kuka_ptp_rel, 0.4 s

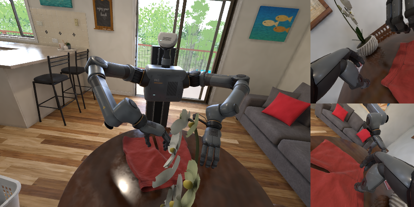R joints 100 70 -113 88 -17 50 96, 573 -111 887, 1 14 -99, 10 98 14, 51, tips 17 13 124, 27 81 125, 6 81 125, -16 81 121. L joints 84 68 -82 98 -118 31 -138, 653 83 871, 32 -13 -94, -84 42 -35, 51, tips 17 -14 124, 27 -81 124, 6 -82 125, -16 -82 121. Torso joints 493. Camera 1040 -213 1327, -88 15 -45, 12 99 9

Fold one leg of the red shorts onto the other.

R: PTP_REL {A1 3.62, A2 1.12, A3 -1.81, A4 9.21, A5 -2.74, A6 -4.65, A7 3.01}
R: GRIP(46.8)
R: SET_thumb({thumb_x 0.9, thumb_y -0.2, thumb_z 0.0})
R: SET_index({index_x 0.0, index_y -1.5, index_z -0.1})
R: SET_middle({middle_x 0.0, middle_y -1.6, middle_z 0.0})
R: SET_ring({ring_x 0.2, ring_y -1.1, ring_z 0.0})
L: PTP_REL {A1 -2.70, A2 3.03, A3 -2.14, A4 1.27, A5 -2.22, A6 -14.62, A7 -4.50}
L: GRIP(51.0)
L: SET_thumb({thumb_x 0.0, thumb_y -0.5, thumb_z 0.0})
L: SET_index({index_x -0.1, index_y 1.5, index_z 0.0})
L: SET_middle({middle_x 0.0, middle_y 2.0, middle_z 0.0})
L: SET_ring({ring_x 0.1, ring_y 2.0, ring_z 0.0})
SET_torso({t1 -1.3})
